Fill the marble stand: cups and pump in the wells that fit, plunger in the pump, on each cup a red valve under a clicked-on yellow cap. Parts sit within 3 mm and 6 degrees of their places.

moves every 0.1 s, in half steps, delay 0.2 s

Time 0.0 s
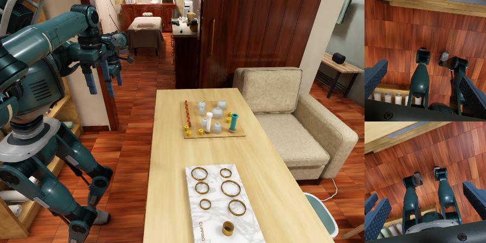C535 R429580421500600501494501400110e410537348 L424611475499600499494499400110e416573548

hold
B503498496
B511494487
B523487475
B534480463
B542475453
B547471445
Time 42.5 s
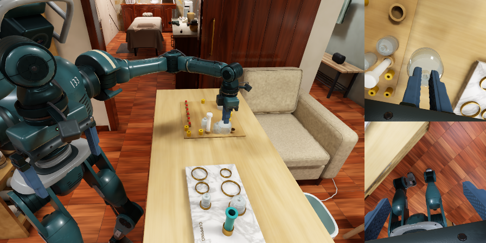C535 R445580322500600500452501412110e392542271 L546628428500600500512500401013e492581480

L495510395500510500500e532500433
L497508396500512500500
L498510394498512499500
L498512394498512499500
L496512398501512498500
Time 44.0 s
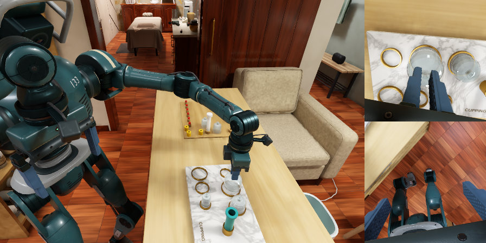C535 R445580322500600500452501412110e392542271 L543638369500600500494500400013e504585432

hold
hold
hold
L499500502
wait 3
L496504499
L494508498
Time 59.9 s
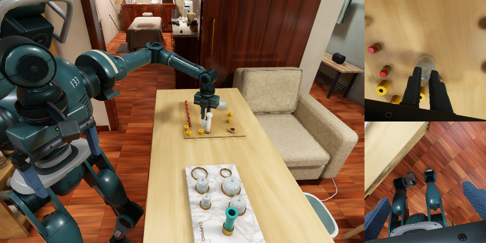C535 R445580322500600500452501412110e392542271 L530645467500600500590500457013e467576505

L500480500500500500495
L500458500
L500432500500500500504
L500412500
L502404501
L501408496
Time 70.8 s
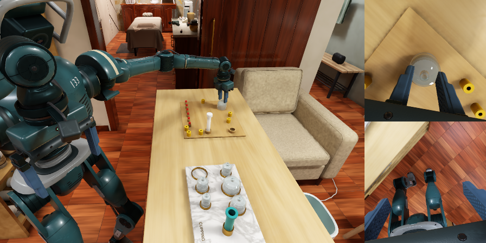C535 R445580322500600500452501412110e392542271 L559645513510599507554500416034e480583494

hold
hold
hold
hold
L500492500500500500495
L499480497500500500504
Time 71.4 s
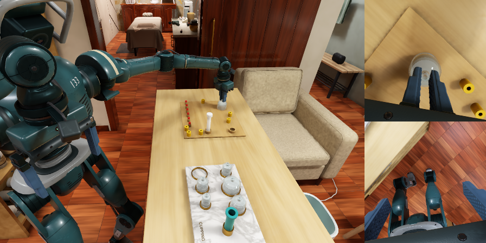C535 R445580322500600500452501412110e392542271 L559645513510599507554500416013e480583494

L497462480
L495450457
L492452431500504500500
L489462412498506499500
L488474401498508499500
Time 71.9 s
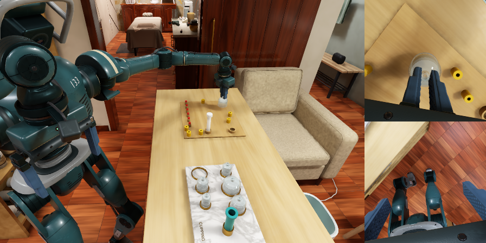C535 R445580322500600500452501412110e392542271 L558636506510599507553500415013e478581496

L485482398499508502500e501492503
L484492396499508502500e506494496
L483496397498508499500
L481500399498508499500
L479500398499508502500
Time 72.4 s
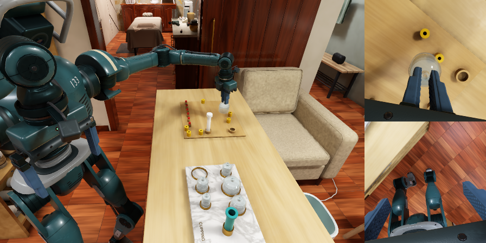C535 R445580322500600500452501412110e392542271 L554631479511599506547500412013e476579497

L476502399499508502500
L474502400500508500500
L469500401498508499500
L469500401498508499500
L467502402499508502500e529504468
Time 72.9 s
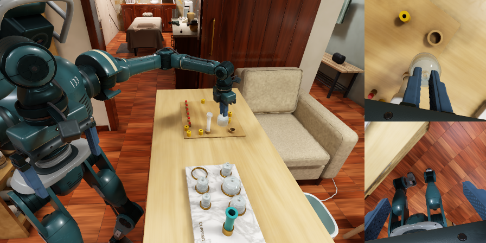C535 R445580322500600500452501412110e392542271 L548631451511599506540501408013e481580493

L464502405499508502500e531500465
L460500403500508500500
L457500405498508499500
L456500406498508499500
L456502408500508500500
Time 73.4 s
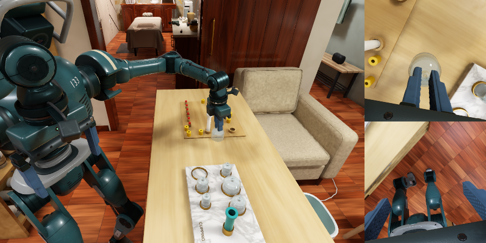C535 R445580322500600500452501412110e392542271 L538631424511599504533500406013e488582485

L453504409500508500500
L451508411500508500500
L455510416500506500500e527506442
L460514425
L465514440
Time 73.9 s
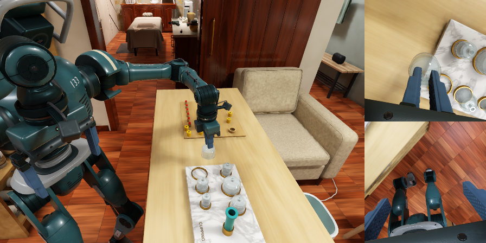C535 R445580322500600500452501412110e392542271 L525633399512599504526500403013e497586470

L472518455
L482518469
L491516484
L498508495
hold
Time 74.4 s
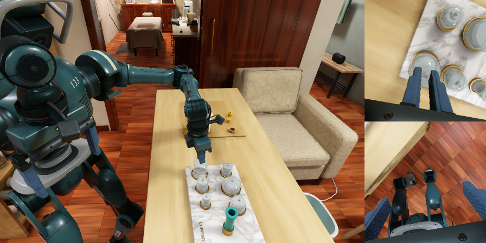C535 R445580322500600500452501412110e392542271 L518637386512599504526501403013e501588458

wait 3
L498504499
L498508499
L498510499
L498512499
L498512499
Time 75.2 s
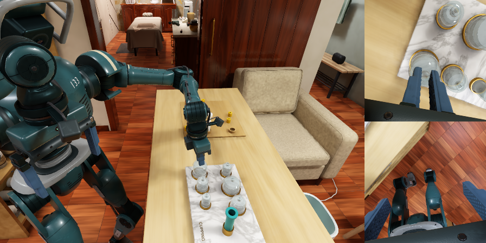C535 R445580322500600500452501412110e392542271 L517639386512599504526501403013e501589458

L500510500
L500508500
L500508500
hold
hold
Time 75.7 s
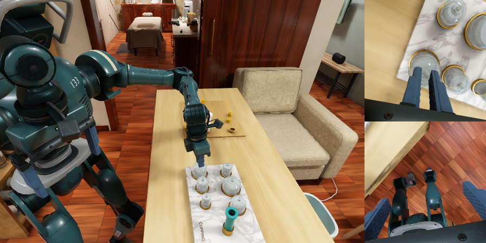C535 R445580322500600500452501412110e392542271 L517640386512599503526500403013e500590458

L498498499500500494500
L496490499503500486500
L494488498505502482500
L492496499505502482500
L496504500
L498508499
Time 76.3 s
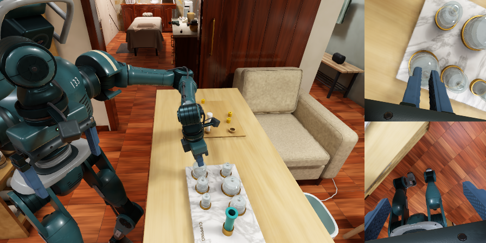C535 R445580322500600500452501412110e392543271 L516639385522597506525500403013e501589457

L500508500499498502500
L500506500498500506500
L502508501498500512500
L504508501497500514500
L504510501496500516500
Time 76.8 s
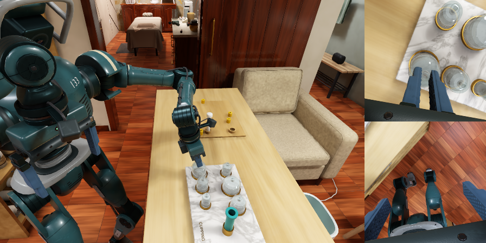C535 R445580322500600500452501412110e392542271 L516640386523597506525500403013e501590457

L506510502497500514500
L502508501498500510500
hold
hold
L498494499
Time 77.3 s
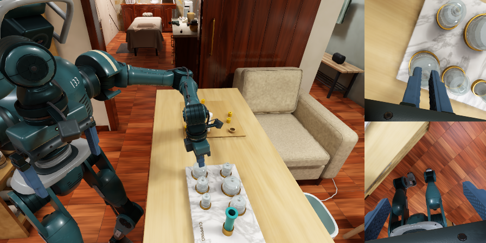C535 R445580322500600500452501412110e392542271 L517641386512599503525500403013e500590458

L498484499
hold
L502496501
L502502501e501494498
L502504501e501494498
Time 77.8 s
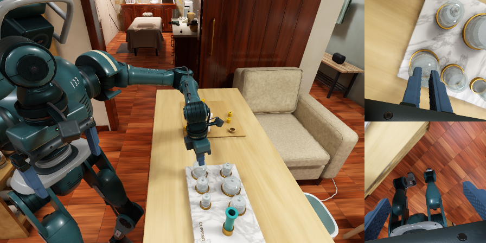C535 R445580322500600500452501412110e392542271 L517639386511599503525500403013e500590458

L500506500
L500508500
L500510500
L500510500
L500508500
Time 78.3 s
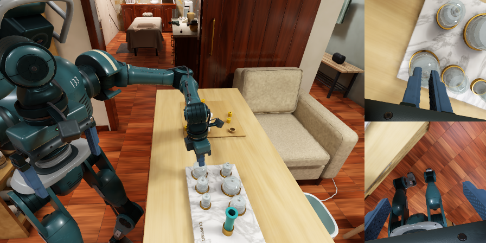C535 R445580322500600500452501412110e392542271 L517640386511599503525500403013e500589458

hold
hold
hold
L500502500
L500504500
L500504500
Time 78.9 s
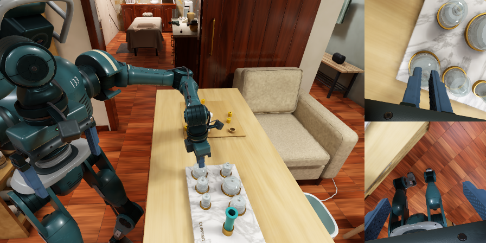C535 R445580322500600500452501412110e392542271 L517642386511599503525500403013e500590458

L500502500500500500513
hold
hold
hold
hold
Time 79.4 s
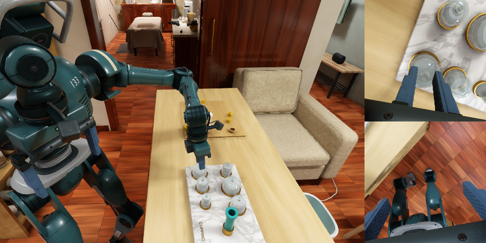C535 R445580322500600500452501412110e392542271 L518642386511599503525500403026e500590458

L500488500
L500476504500500500520
L505468526
L512466552
L518466575500498500500
L523468592
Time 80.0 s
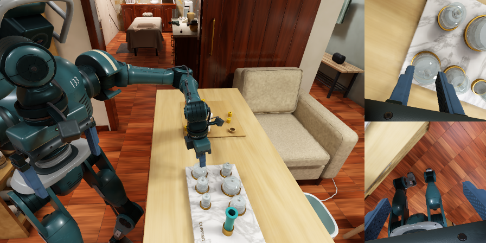C535 R445580322500600501452501412110e392542271 L518637390512599503525500403043e499587464

L522468600
L523470603502498501500
L524472601
L524474601500498500500
L524478601500498500500
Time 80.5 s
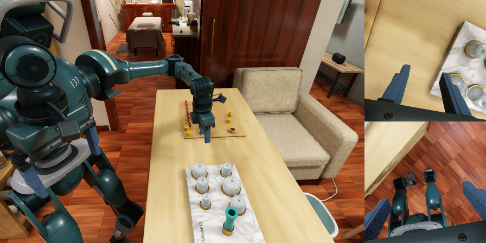C535 R445580322500600501452501412110e392542271 L524629413512599503526500404046e491583481

L525482604
L524490599502498501500
L521498591
L516506575500498500500
L515512557500498500500
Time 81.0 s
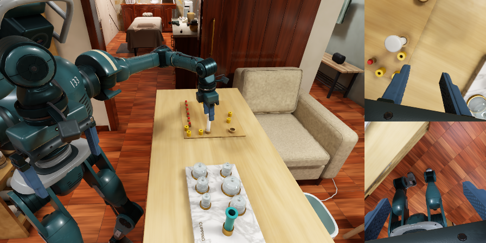C535 R445580322500600501452501412110e392542271 L530623441512599503528500404046e477578497

L509516538
L506516519
L502510507
hold
hold
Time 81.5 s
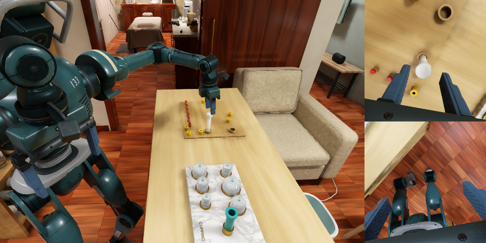C535 R445580322500600500452501412110e392542271 L533626455512599503529500404046e471577502

L500500500
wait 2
L497508501
L497516501
L497524501
L500526500
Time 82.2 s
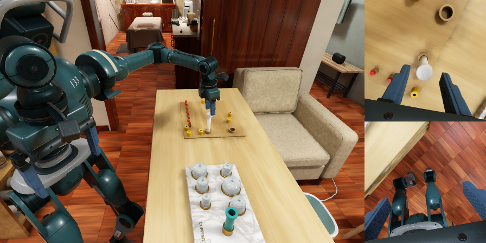C535 R445580322500600500452501412110e392542271 L533628455512599504529500404046e470577502

L500522500
L500516500
L500510500
hold
hold
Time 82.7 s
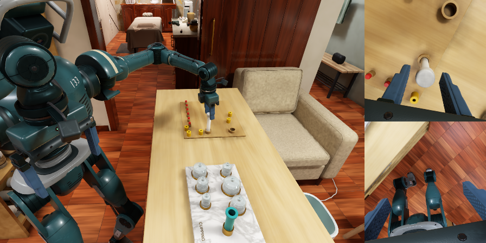C535 R445580322500600500452501412110e392542271 L533634455512599504529500404046e470577502

L501500498500500500475
hold
L500500500
hold
hold
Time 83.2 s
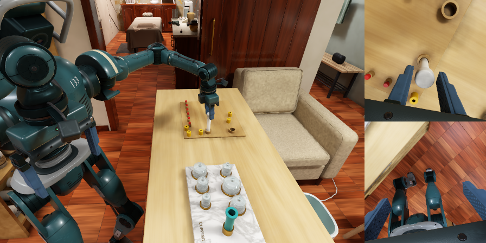C535 R445580322500600500452501412110e392542271 L533634455512599504529500404027e470577502

hold
L500496500500500500492
L500472500
L500450496
L501448475500502500500
L502460449500506500500
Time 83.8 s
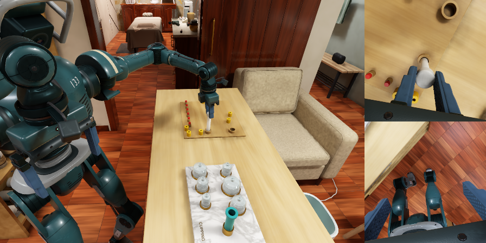C535 R445580322500600500452501412110e392542271 L533631455512599504529500404026e470577502

L501468423500514500500
L501472406500520500500e556506455
L502474400500522500500e559498446
L502476398500524500500e558500439
L501478397500524500500
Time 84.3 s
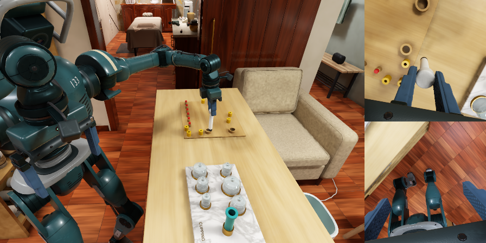C535 R445580322500600500452501412110e392542271 L533620439512599502519500402026e479578495

L500476399500524500500
L502474400501522498500
L502474398501522498500
L502474400500524500500
L502474400500524500500
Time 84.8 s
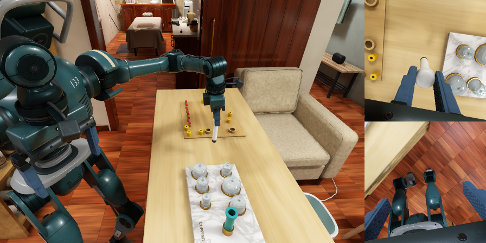C535 R445580322500600500452501412110e392542271 L533614412512599500497500400026e494579476

L500472399498522499500e528482414
L500472399498522499500e520478413
L502472400501524498500e515478409
L502476400501524498500e510480407
L502476398498524499500
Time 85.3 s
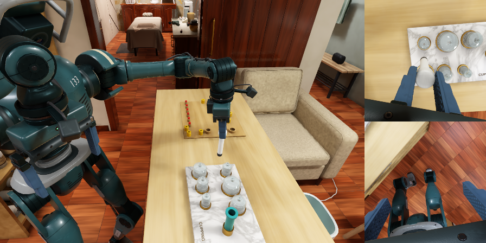C535 R445580322500600500452501412110e392542271 L534606384511599497475500403026e503575452

L502478398498522499500
L501484397501522498500
L502488398501522498500
L502494405501518498500
L502502415499512497500
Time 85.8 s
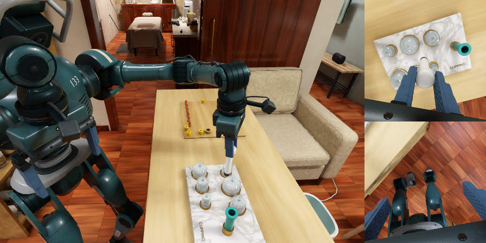C535 R445580322500600500452500412110e392542271 L534600353510599495453500412026e502568419

L503510430
L503514448
L502516467
L501514481
L501510492
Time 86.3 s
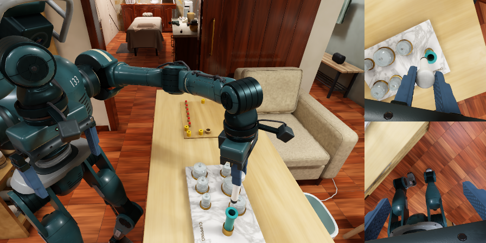C535 R445580322500600500452501412110e392542271 L534602334510599494446500416026e495566402

hold
hold
hold
hold
L492508499
L486516497
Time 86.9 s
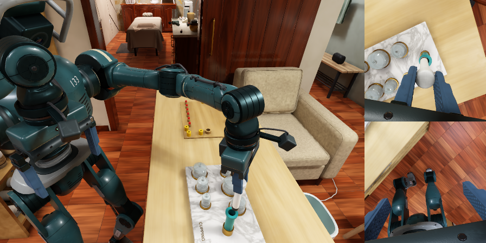C535 R445580322500600500452501412110e392542271 L534604332511599494446500416026e493567399

L490516498
L498514499
L500514500
L500514500
L500508500
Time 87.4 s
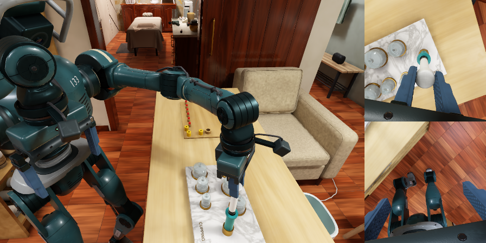C535 R445580322500600500452501412110e392542271 L532608331511599494447500416026e494569400

L500504500
hold
hold
hold
L500514500
L500530500
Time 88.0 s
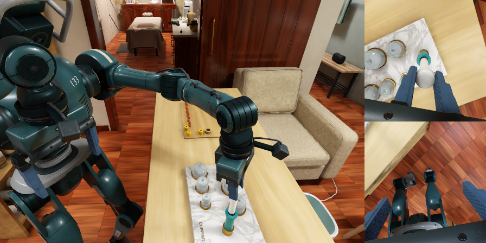C535 R445580322500600500452501412110e392542271 L532610331511599494446500416026e495571401

L500544500e505516504
L500548500499502502500
L500548500
L500548500500500500500
L500542500
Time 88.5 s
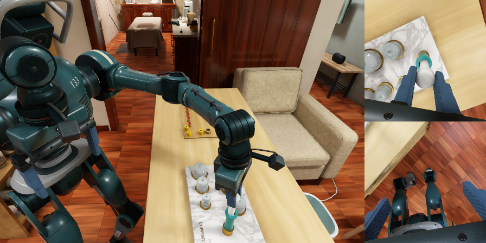C535 R445580322500600500452501412110e392542271 L532619331510599493446500416026e496576402

L498532499
L500520500
L500510500500500500516
L500504500
L498502499
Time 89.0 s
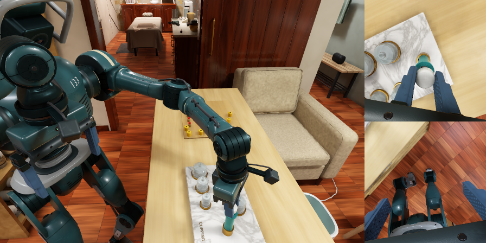C535 R445580322500600500452501412110e392542271 L532628331511599494446500416026e496580403

hold
L500496500
L500480500
L499464504500500500488
L494462526500498500500
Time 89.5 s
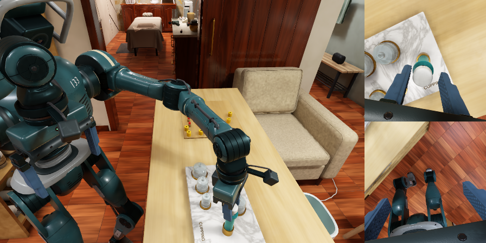C535 R445580322500600500452501412110e392542271 L532628331510599494446500416042e496580403

L492468555499494502500
L488480581499484502500e533498592
L484492599500476504500
L482502604500474504500
L483510607500472504500
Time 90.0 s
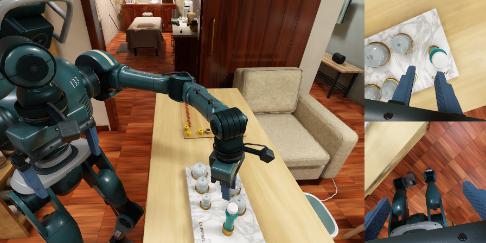C535 R445580322500600501452501412110e392542271 L531620342511599494451500413030e501578415

L484516605500472504500
L482520604500472504500
L482524604500474504500
L482526602500474504500e484510599
L482528602500474504500e477504600
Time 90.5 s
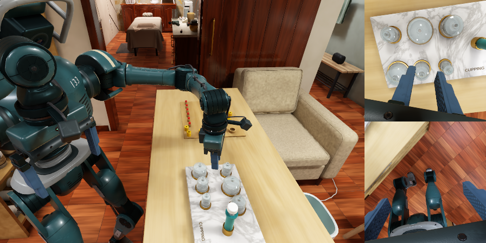C535 R445580322500600501452501412110e392542271 L526622370509600497475499403030e504582443

L482528602500472504500
L485526601500472504500
L485526601500474504500
L483528601501474503500
L483526601499474502500
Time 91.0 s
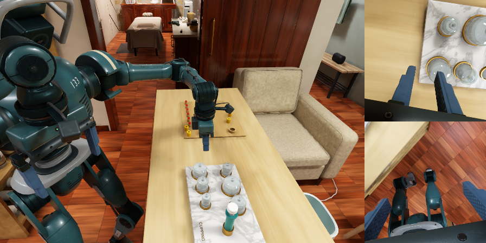C535 R445580322500600501452501412110e392543271 L521630401507600499503499400030e494585475

L482526602499474504500
L482524602500474504500
L483522601501474503500
L483522601501474503500
L483522601500474504500
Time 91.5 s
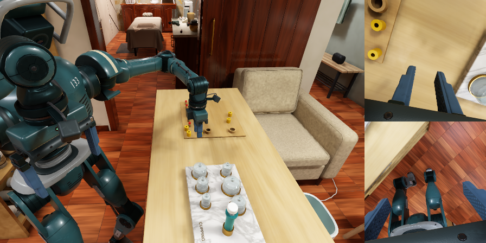C535 R445580322500600501452501412110e392543271 L517636427505600500525499403030e481582493

L483522601500474504500
L485522595499482502500
L486522587500490500500
L489522573
L492520555
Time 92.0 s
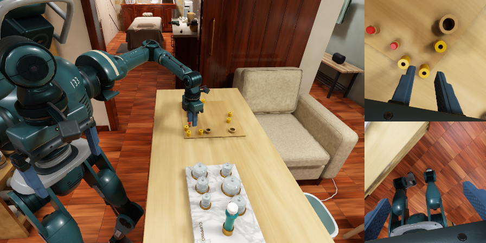C535 R445580322500600501452501412110e392543271 L513642454503600501546500411030e461574507

L493518534
L495516518
L499510508
hold
hold
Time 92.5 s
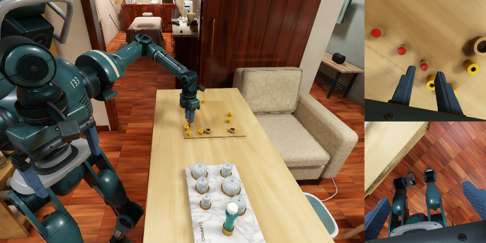C535 R445580322500600500452501412110e392543271 L511647467503600501548500412030e453569511

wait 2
L503506499
L503514499
L502516501
L500514500
L500512500
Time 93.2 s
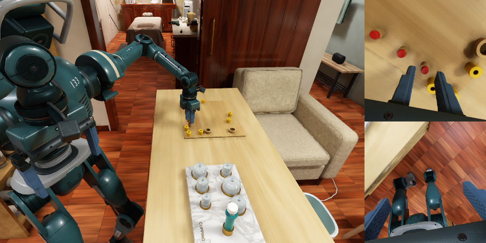C535 R445580322500600500452501412110e392542271 L511649467503600501548500412030e454569510

L500508500
hold
L498502499
L498502499499500502478
L500500500
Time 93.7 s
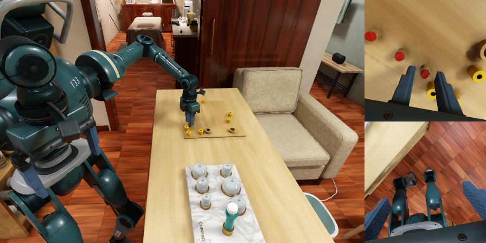C535 R445580322500600500452501412110e392542271 L511652467503600502548500412030e455570510

hold
hold
hold
hold
hold
